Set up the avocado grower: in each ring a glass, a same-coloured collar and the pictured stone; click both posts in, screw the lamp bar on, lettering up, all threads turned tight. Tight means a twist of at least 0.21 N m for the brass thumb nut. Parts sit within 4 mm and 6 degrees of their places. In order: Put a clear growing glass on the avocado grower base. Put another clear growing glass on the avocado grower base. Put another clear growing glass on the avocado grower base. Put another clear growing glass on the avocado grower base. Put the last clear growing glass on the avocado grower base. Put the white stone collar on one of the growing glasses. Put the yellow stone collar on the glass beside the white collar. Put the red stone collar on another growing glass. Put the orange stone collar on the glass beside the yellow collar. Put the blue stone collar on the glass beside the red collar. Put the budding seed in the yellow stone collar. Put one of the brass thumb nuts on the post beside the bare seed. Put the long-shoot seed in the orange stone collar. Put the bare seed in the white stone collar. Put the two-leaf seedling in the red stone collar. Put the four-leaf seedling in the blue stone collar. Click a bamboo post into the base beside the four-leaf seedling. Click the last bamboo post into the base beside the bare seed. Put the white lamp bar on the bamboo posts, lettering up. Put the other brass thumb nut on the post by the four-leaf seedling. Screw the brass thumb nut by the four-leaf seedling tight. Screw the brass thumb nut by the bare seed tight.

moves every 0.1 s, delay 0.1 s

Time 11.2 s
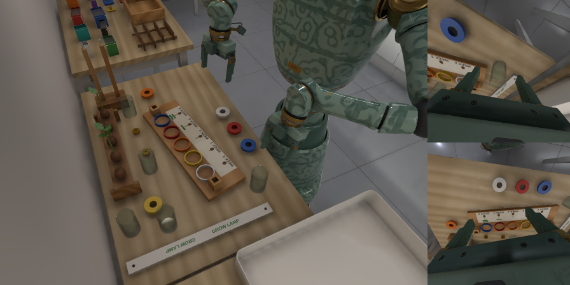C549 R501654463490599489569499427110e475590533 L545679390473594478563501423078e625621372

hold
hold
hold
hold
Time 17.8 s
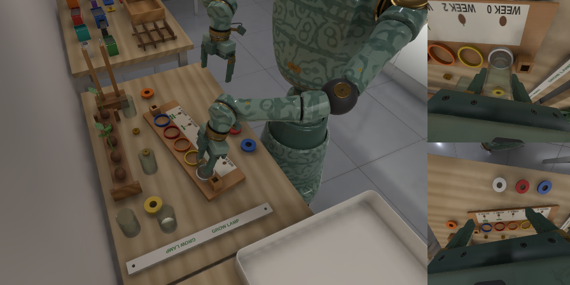C549 R501654463490599489569499427110e475591533 L490687387469594486541500409051e579623394

L500504501
L500503501
L501502501500500500511
L501501500
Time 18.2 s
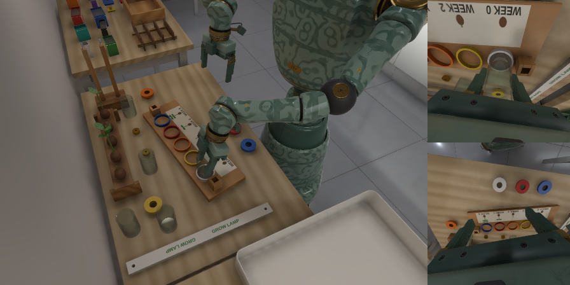C549 R501654463490599489569499427110e475591533 L490689387469594486541500409054e578623395

hold
L500500500
hold
hold
hold
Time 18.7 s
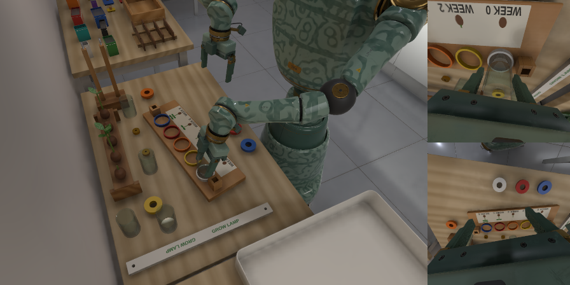C549 R501654463490599489569499427110e475591533 L490689387469594486541500409062e578623395

hold
hold
L501499501
hold
L501499500
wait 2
L503491502
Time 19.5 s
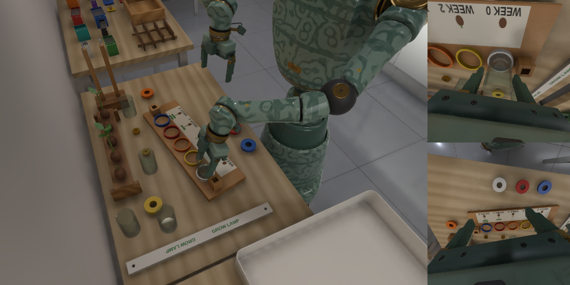C549 R501654463490599489569499427110e475591533 L490689387469594486541500409062e579623395

L506482503
L509472504e510490483
L512467503e512487481
L516462494
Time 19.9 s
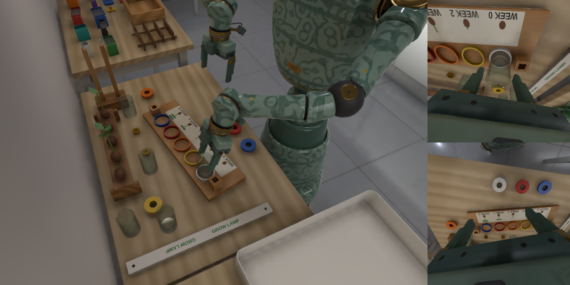C549 R501654463490599489569499427110e475591533 L494678389468594486541500409062e583620388

L520461484
L522463475
L521466472
L516475476
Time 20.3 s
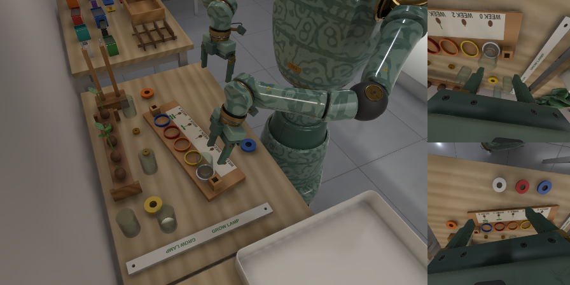C549 R501654463490599489569499427110e475591533 L502663380468594486541500409062e591614379

L511483484
L506492492
hold
hold
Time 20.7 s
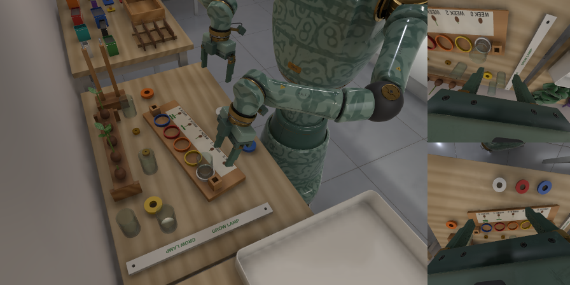C549 R501654463490599489569499427110e475591533 L505659375469594486541500409062e594611377

hold
B500500499
B502500493
B506499481
B510499466
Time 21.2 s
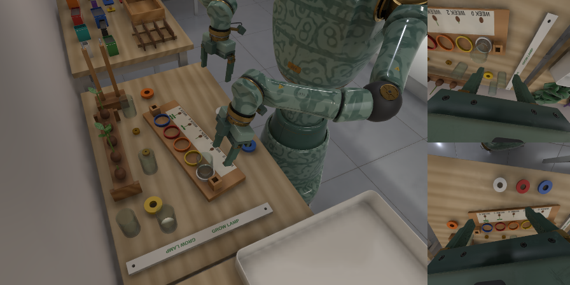C549 R499654464489599490567500426110e475591535 L502659377468594487539500408062e590611376

B514498452
B517498441
B520497433
B522497426
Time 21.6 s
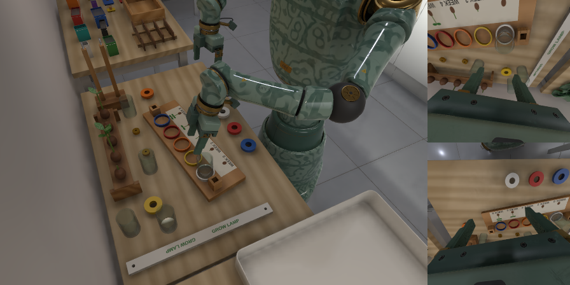C549 R489654478488599492554500416110e477591552 L477659392467594492523500403062e565611376

B522496423
B522496424
B521497427
B520497431
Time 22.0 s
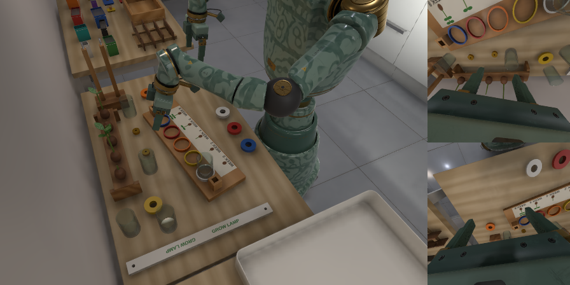C549 R479654499486599494535499406110e483591574 L448659418466594499501500400062e531611383

B518498440
B515498451
B510499464
B506499478
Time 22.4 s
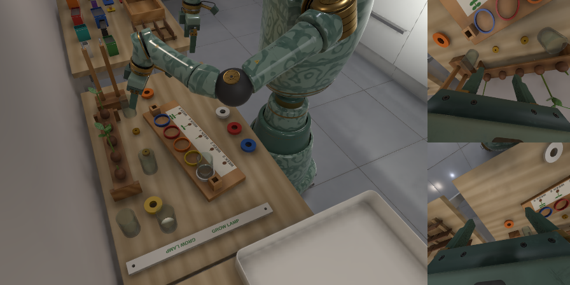C549 R475654515486599496520499402110e490591588 L432659438466594504486500401062e509611392

hold
hold
hold
hold
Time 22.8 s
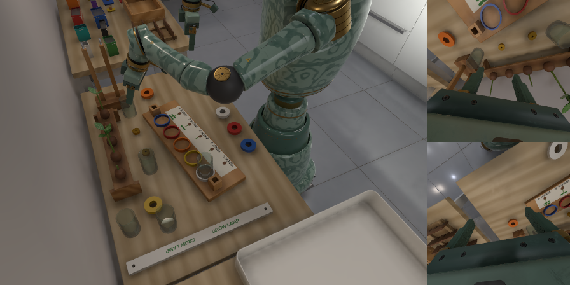C549 R475654516485599497519499402110e491591589 L431659440466594505485500401062e507611393

hold
R500501500 L500501500
R500506500e498503500 L500507500e499509500
R501515500e496509499 L501516500e498520499
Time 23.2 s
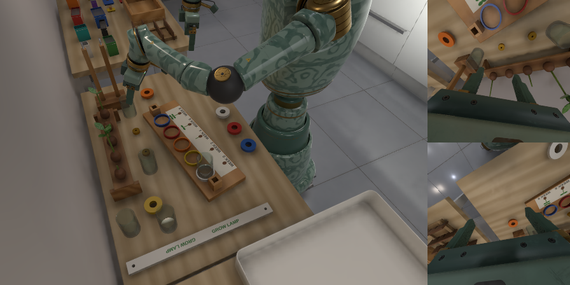C549 R475655516485599497519499402110e491591589 L431660440466594505485500401062e507612393

R500523500500500499500e494515499 L501524500500500499500e498529499
R499527500e493518499 L500528500e498530499
R500525500e493518499 L500525501e497528498
R501521500e493517500 L500521500e497526496
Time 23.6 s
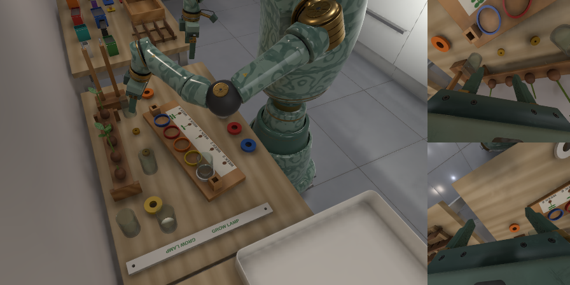C549 R474666516486599497519499402110e488598589 L431671440467594505485500401062e506625393

R501520500e493517500 L500519500e496525496
R501517500e493514500 L500516500e496523495
R501510500500500501500e494508500 L501509500500500501500e496517494
R501502500e497501500 L501501500
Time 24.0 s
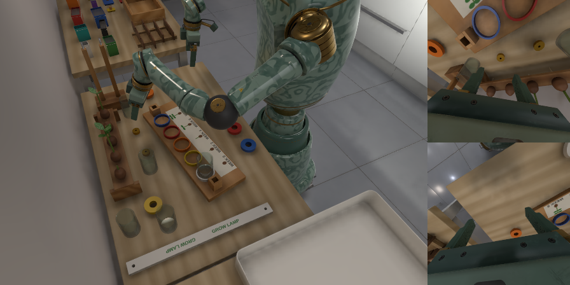C549 R475673516486599497519499402110e485604589 L431678440466594505485500401062e504634391

L501498500
hold
hold
R500500500
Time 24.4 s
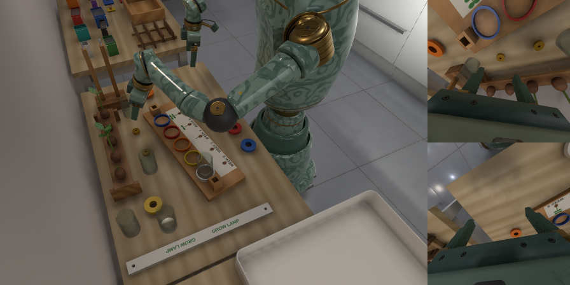C549 R475672516485599497519499402110e485603589 L431677440466594505485500401062e504634390

L501500495500499500500
L502499487500497500500
L503499475500494500500
L505499462500490500500
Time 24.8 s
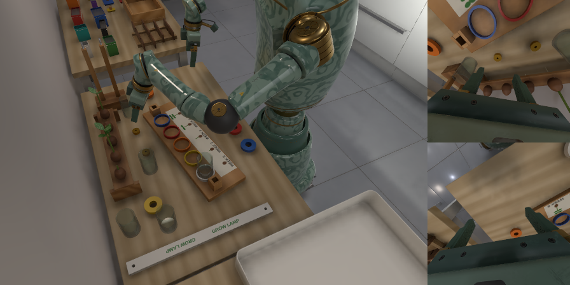C549 R475672516485599497519499402110e485603589 L432677435466594503489500401062e506634387

L506499452500488500500
L506499447500487500500
L506499447500486500500
L506498446500486500500
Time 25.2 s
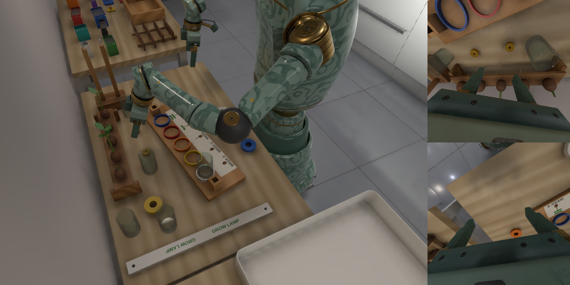C549 R475672516485599497519499402110e485603589 L434677411465594496511500401062e514632377

L507498446500486500500
L507499445500486500500
L507499446499486499500
L506498447499487500500
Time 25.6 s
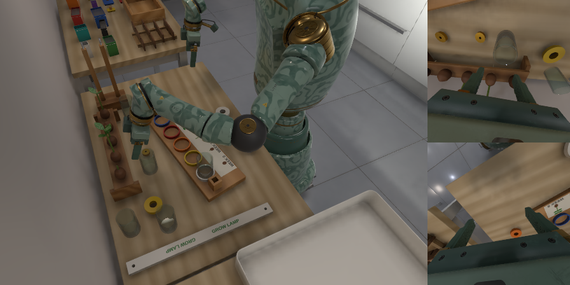C549 R475672516485599497519499402110e485603589 L437677391467594490528500404062e521630369

L506498446500486500500
L507498446500486500500
L507498446500486500500
L507498446499486500500
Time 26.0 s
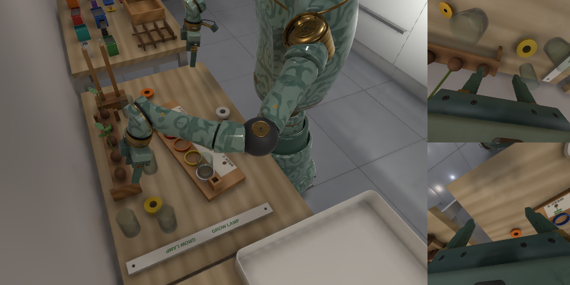C549 R475672516485599497519499402110e485603589 L439676368470594484546500411062e527627365

L506499448499487500500
L506499450500488500500
L504503460500490500516
L501508475499494500500
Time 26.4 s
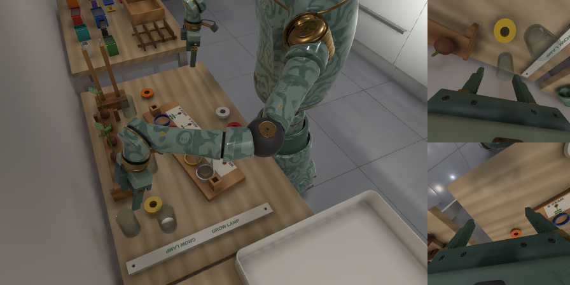C549 R475672516485599497519499402110e485603589 L442676348473594480561500421067e528626363

L498509489499497501500
hold
L500500499
L501499500
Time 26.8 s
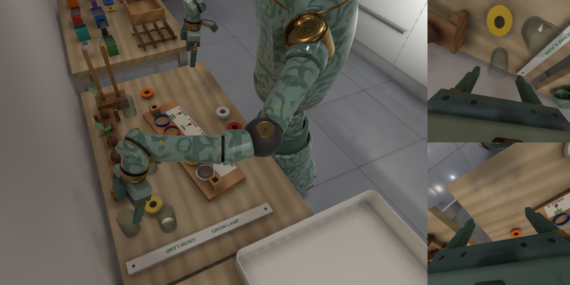C549 R475672516485599497519499402110e485603589 L441679345473594478563500423078e528627364

hold
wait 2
L498506499
L496513497
L494522495
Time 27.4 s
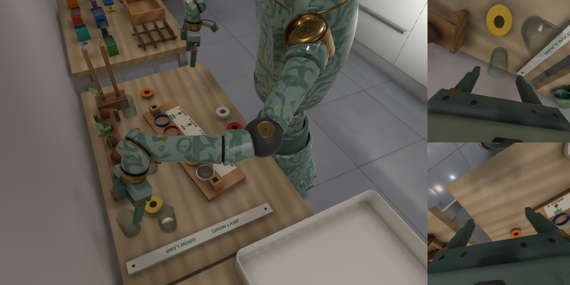C549 R475672516485599497519499402110e485603589 L440680345473594478563500422078e527628365

L493526494
L493525494
L494520496
L496514497
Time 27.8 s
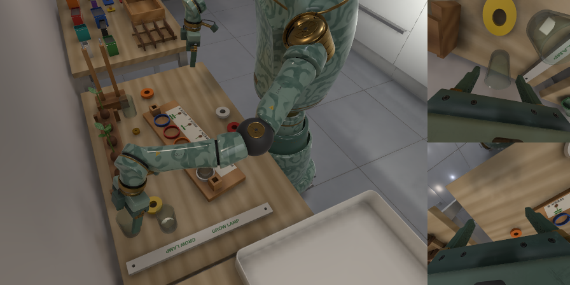C549 R475672516485599497519499402110e485603589 L437692342473594478563500422078e522632369

L498508498
hold
hold
L501500500500500500460
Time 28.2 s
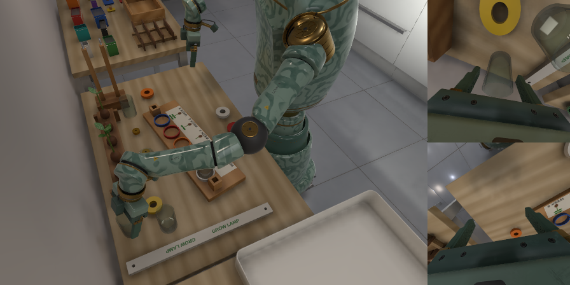C549 R475672516485599497519499402110e485603589 L437694342473594478563500422078e521632371

L500500500500500500460
L500499500500500500460
L500499501500500500490
L501498501500500500490
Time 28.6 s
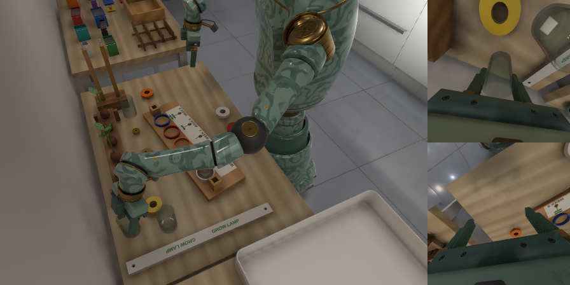C549 R475672516485599497519499402110e485603589 L437694342474594478563500422051e521632371

L501490502500501500490
L503481505
L509476520500502500500
L516476537500503500500e523491482
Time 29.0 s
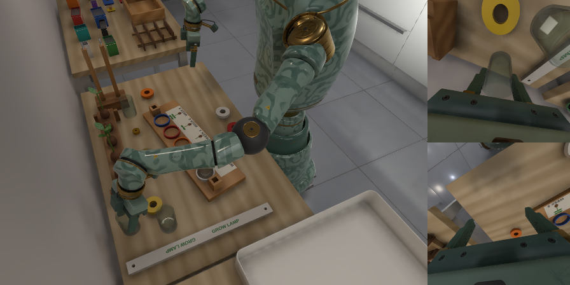C549 R475672516485599497519499402110e485603589 L437689343473594478562500422051e524631368

L521479548500505500500
L523480552501505500500
L523482553501505499500
L522483552501505499500
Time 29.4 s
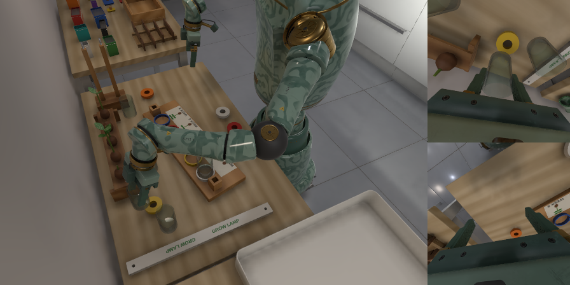C549 R475672516486599497519499402110e485603589 L446680363471593480557500418051e533627361

L522484553501506499500
L523485554500506499500
L523489554500505499500
L523494554501505500500
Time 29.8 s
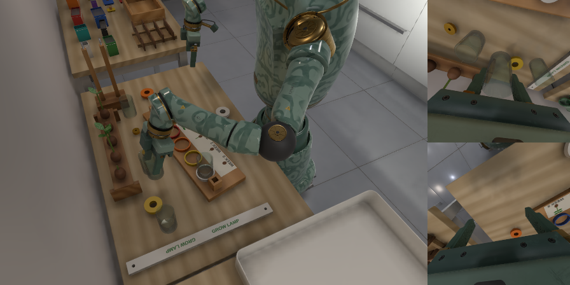C549 R475672516485599497519499402110e485603589 L456674388470594482550499413051e534626360

L523500555501505500500
L523505554500505499500
L522512552500505499500
L520517546501505500500
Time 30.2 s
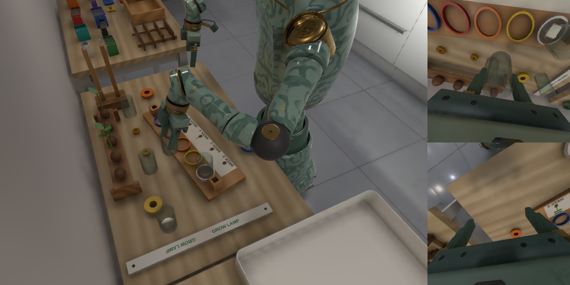C549 R475672516485599497519499402110e485603589 L464675407469594484544499410051e529629364

L514520531
L507518516500502500500
L503512506
hold
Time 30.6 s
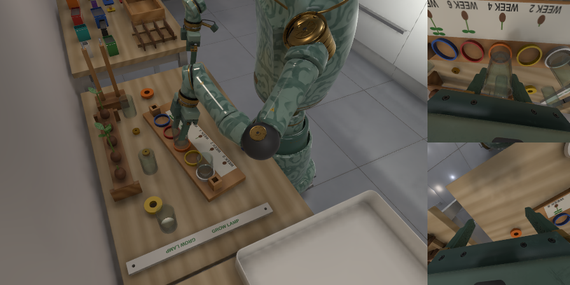C549 R475672516485599497519499402110e485603589 L469683418468594486541500409051e527634367

hold
hold
L500500500
L500502500
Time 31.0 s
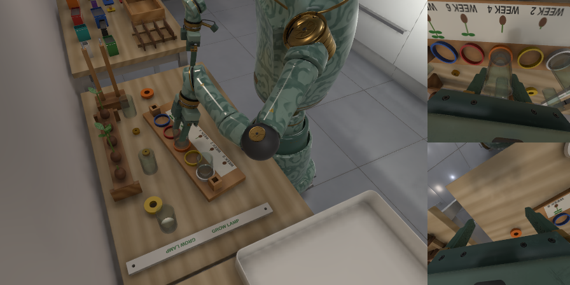C549 R475672516485599497519499402110e485603589 L469683418468594486540500409051e528634367

L500504501
L501505501
L501505500
L500505500
